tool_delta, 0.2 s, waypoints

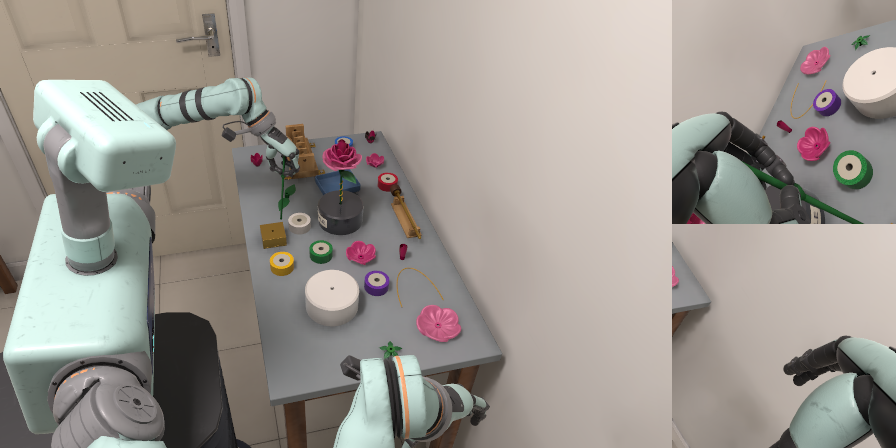R 140 651 336, 0 100 0, 88 0 47, 81, tips 13 -10 103, 18 89 104, 3 90 105. L -110 741 999, -1 100 -2, -95 0 31, 0, tips 15 -31 90, 16 -44 92, 5 -37 54. Base. Camera 1754, 1 67 75, 100 -1 0

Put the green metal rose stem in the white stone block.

R500501501500500500500t500500500i500500500m500500500 L499448498501500500500t501495498i501503497 B501500500
